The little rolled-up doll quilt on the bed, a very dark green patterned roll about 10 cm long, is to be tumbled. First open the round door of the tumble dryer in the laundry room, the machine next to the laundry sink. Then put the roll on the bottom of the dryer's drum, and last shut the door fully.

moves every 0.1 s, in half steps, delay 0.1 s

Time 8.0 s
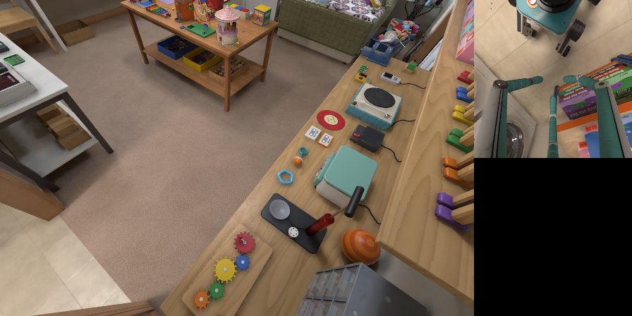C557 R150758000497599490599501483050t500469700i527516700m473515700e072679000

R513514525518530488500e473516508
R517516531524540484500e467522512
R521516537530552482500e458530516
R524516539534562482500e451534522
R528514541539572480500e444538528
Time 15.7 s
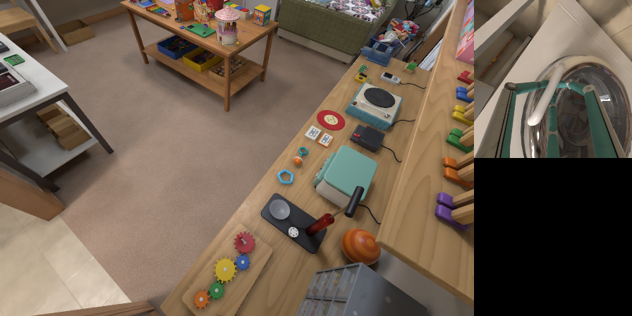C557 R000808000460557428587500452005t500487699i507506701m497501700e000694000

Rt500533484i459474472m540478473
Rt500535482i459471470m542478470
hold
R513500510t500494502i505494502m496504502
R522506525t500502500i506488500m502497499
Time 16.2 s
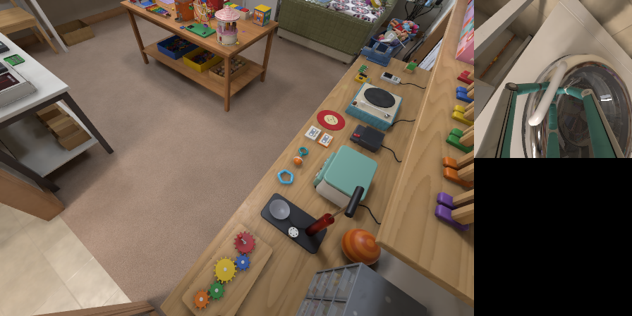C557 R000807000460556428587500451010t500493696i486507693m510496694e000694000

R531506533503500499500t500517494i490479491m517489490
R540502539t500533484i468470474m536480474
R553504549503502499500t500533483i467470472m537480472e490492522
R557502553503502499500t500533484i470471474m532481475e491492525
R553500547t500527487i472474478m526484480e495494522
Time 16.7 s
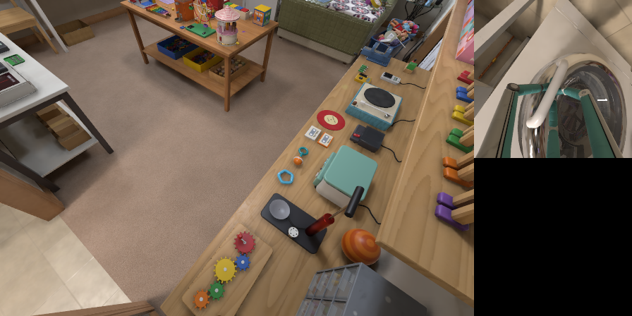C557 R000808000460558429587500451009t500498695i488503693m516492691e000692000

R567500556503504499500t500526487i472477478
R588500564503506499500t500518492i482484487m514491489
R601500568503508499500t500502500i504496500m491504502
R615500568503506499500t500491504i520506506m474513508
R622500564503506499500t500490505i521507507m473514510
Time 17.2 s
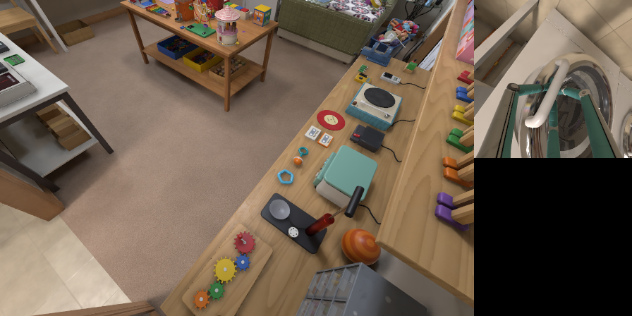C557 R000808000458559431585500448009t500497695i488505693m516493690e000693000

R628500556503506499500t500491504i517504505m474513510e522528519
R630500548503506499500i507498501e529536513
R633498541501506498500i504496501e537544510
R635500535501506498500i502497500e546552509
R635498526503506499500e552556505
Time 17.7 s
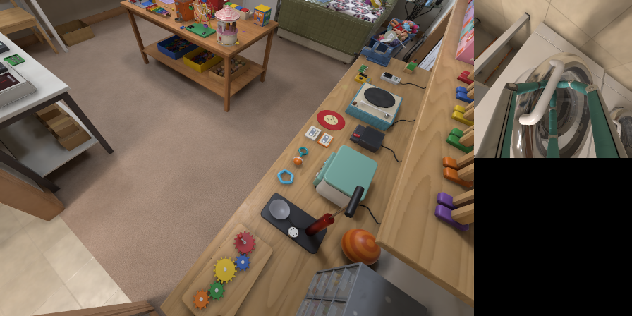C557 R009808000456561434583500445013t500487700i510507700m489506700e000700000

R635500520503506499500e560560502
R637500512503506499500e568564499
R637500507503506499500e577564494
R638498499501506498500e584564489
R638498493501506498500e588562484
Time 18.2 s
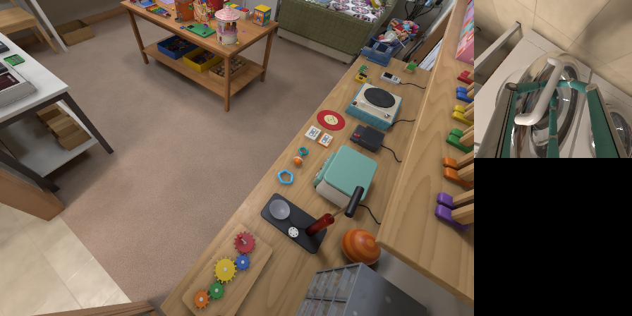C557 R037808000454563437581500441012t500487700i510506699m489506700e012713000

R635500485503506499500e595562478
R636500479503506499500e601558474
R633498471503506499500e606554468
R633498466501506498500e610548463
R630498458501506498500e613540456
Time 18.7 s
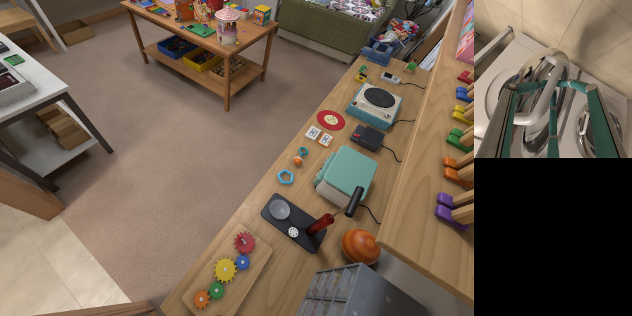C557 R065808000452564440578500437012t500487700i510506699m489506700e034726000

R628498451501506498500e616534450
R624500445503506499500
R622500440503506497500
R618500434503506497500
R615498426502506496500
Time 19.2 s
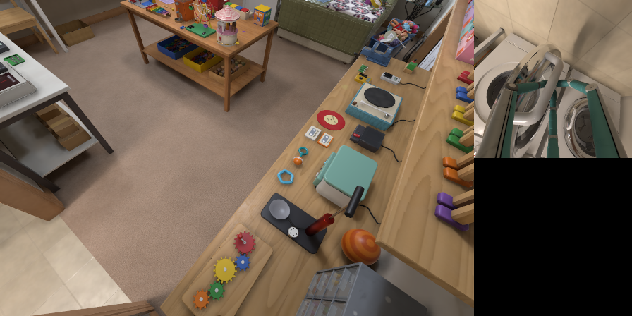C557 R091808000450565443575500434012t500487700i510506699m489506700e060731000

R611498422503506497500
R605498419
R584498432501504498500
R558500451501502498500
R531500474
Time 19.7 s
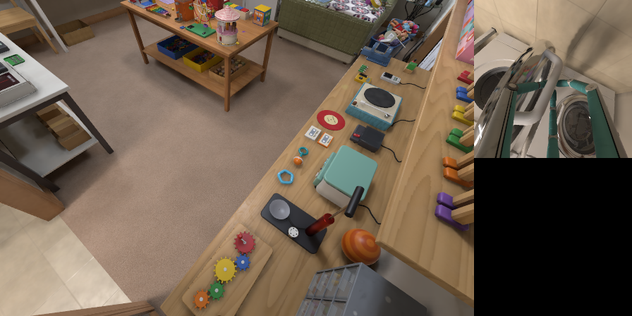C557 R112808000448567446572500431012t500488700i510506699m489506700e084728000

R514500489
hold
hold
hold
hold
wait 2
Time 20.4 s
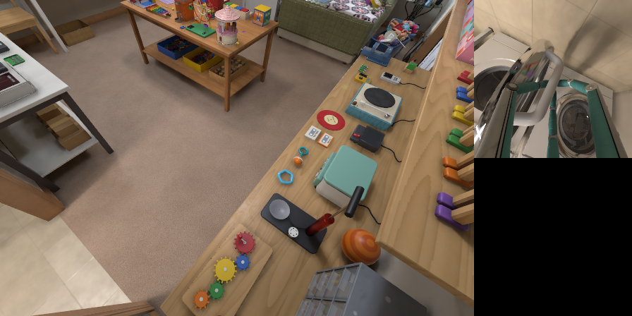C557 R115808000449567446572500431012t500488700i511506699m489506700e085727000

R499500502
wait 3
Rt500497500i502501500m498501500
Rt500492500i507504500m493504500
Rt500487500i512507500m489506500
Rt500485500i512507500m488507500
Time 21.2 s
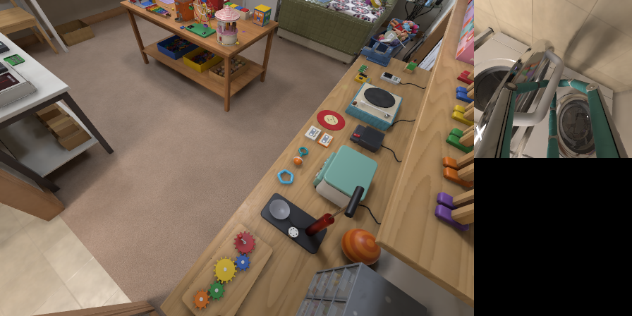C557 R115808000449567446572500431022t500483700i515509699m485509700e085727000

hold
R500500500t500496500
R501498503t500499500i502501500m498501500
R508490508t500494500i506503500m494503500e497498497
R516478518t500493500i507504500m494504500
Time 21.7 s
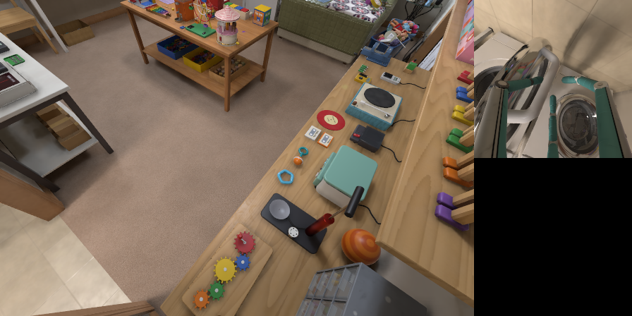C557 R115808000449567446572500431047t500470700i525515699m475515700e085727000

R528464530i505503500
R537454540
R544448545
R544446545
R537454536
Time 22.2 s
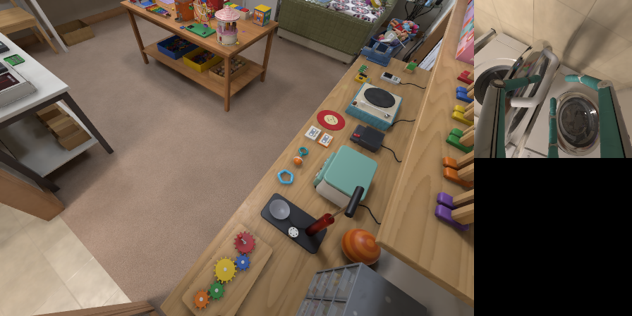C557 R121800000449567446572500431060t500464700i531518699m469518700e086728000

R527464529
R516480518
hold
hold
hold
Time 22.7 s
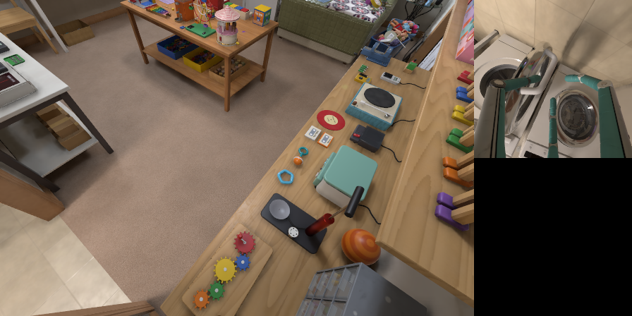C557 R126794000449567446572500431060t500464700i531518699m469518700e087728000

hold
R503496499
R506488496503496499500
R510472491505492498500
R515456487507486494500e488504503
R515438480508482492500e483506508
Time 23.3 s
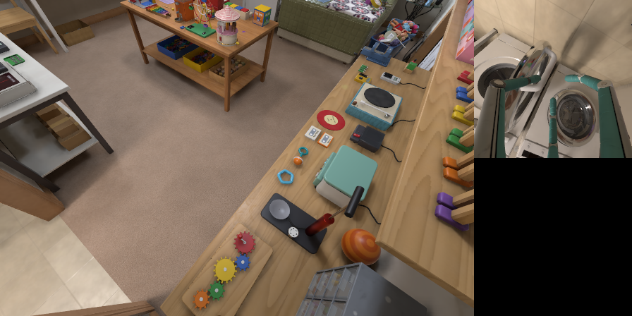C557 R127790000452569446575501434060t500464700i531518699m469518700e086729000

R512420477508476492500e479506513
R506400472507472494500e477506514
R498382469504468495500e474506515
R485366465502466496500e472506514
R471356466497464497500e469506515
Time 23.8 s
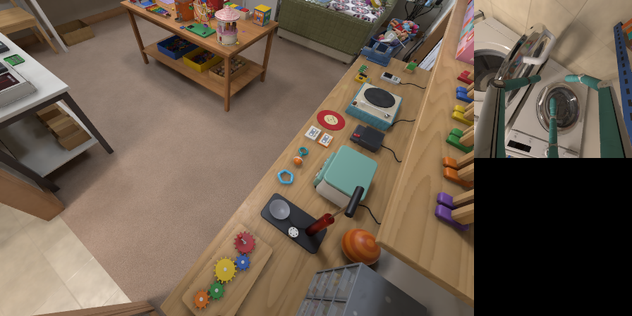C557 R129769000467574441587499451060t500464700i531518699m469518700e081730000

R457348468494466499500e469506515
R446348474488468503500e469506517
R437352479484470506500e472506514
R433362488483474508500e474504515
R434378495485478509500e477504512
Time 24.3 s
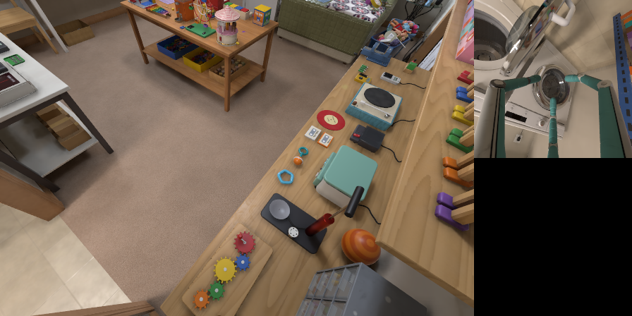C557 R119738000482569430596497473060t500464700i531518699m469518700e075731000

R442396499485482509500e481502509
R454420501488488508500e483502508
R467446501491492505500e489500504
R483470504e495500502
Re497500501
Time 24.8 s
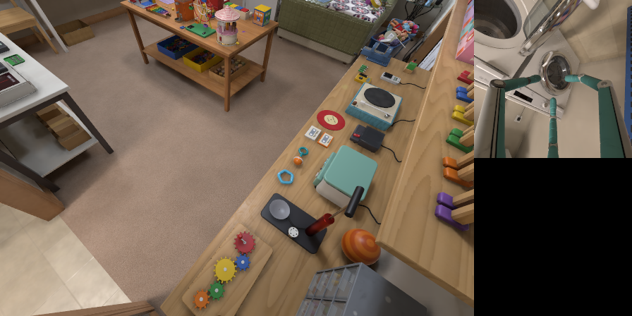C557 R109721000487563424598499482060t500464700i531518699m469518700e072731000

R499498502499500502500
R502500501
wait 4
R504500502
hold
hold
hold
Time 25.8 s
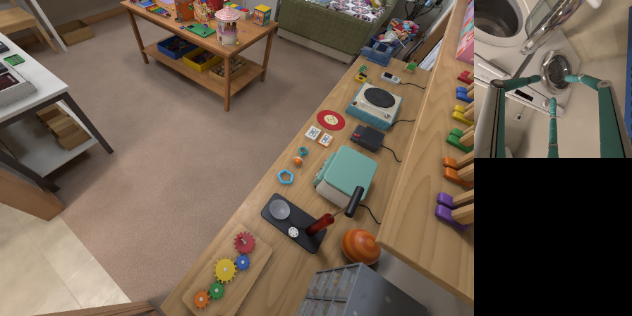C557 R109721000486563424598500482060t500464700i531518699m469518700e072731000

B499500501
B495501507
B489503518
B481505530
B473507541
B466509551
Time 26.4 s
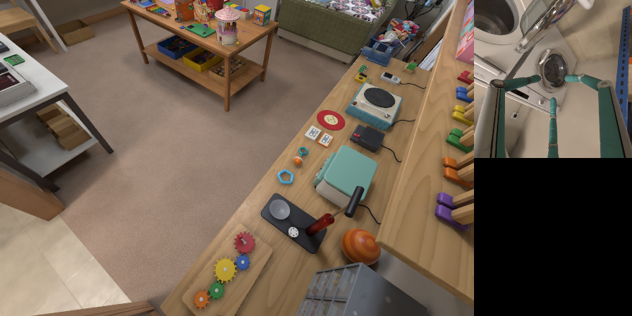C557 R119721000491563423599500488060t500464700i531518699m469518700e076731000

B461510560
B457511567
B453511573
B449511577
B447511580
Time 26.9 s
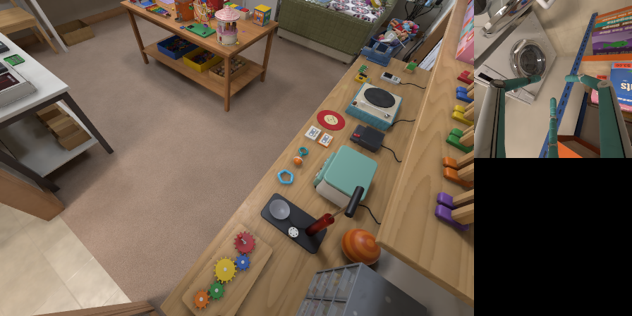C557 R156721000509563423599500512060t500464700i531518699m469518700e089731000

B447512581
B448512580
B450512577
B453511573
B457510567
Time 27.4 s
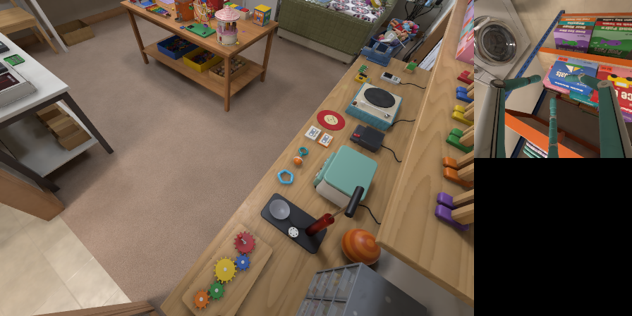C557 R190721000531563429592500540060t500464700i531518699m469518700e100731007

B462509559
B467508550
B474507541
B481506530
B488504518
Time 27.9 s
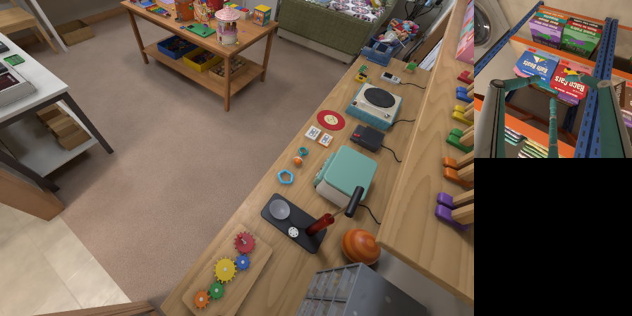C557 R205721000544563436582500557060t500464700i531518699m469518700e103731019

B495502508
B500503507
B503508515
B504514527
B504520538
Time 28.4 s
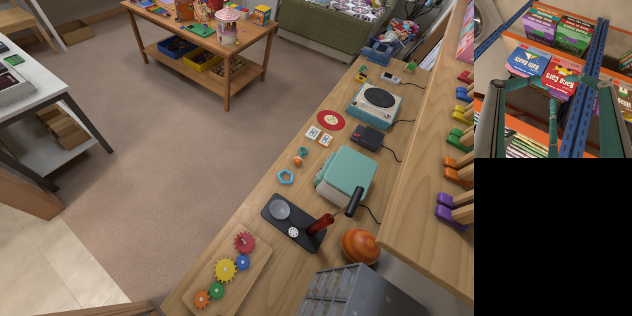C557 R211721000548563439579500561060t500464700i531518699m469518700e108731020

B504526547
B505530556
B506533564
B506536570
B506539575
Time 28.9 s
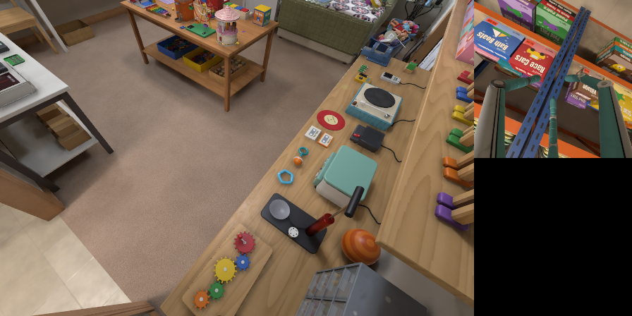C557 R241721006559563449565500576060t500464700i531518699m469518700e134731029

B506541579
B506542581
B506543581
B507542581
B507541578
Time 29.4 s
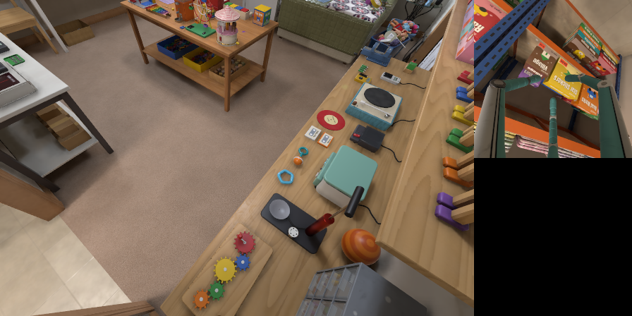C557 R273721057571563468541500591060t500464700i531518699m469518700e164731048

B506538574
B505536569
B505532562
B505528554
B504523545
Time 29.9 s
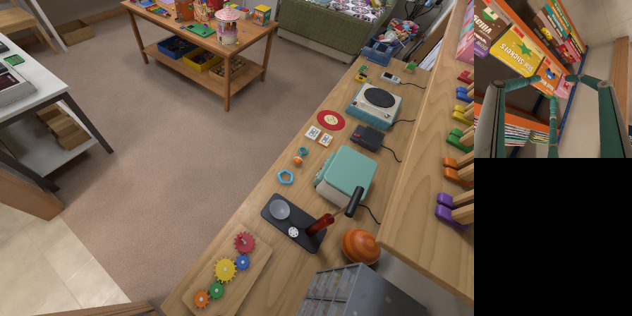C557 R288721108576563487516500599060t500464700i531518699m469518700e183731070

B504519535
B503513525
B501507514
B501503507
B505503509
